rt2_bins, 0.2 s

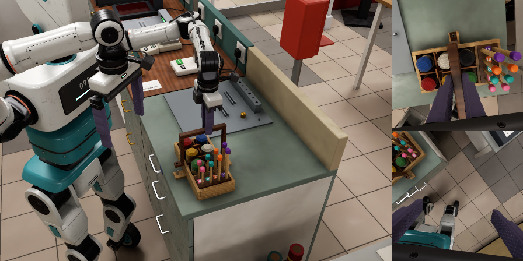R 410 -158 422, 0 0 -100, 0 -100 0, 128. L 487 170 194, 0 0 -100, 73 -69 0, 17. Base. Camera 905 -733 1024, -35 68 -64, 89 45 -1

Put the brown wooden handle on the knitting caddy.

0 128 128 128 128 128 128 0 128 128 124 128 128 128 255 128 128 128
